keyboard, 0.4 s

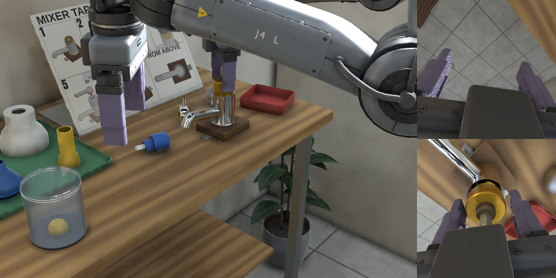R 34 475 1156, 0 100 -1, -30 1 95, 64. L -112 319 644, 0 100 0, 12 0 99, 94. Base. Camera 1453, 0 48 88, 100 0 0

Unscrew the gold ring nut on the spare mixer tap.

R> d1 f1 e46
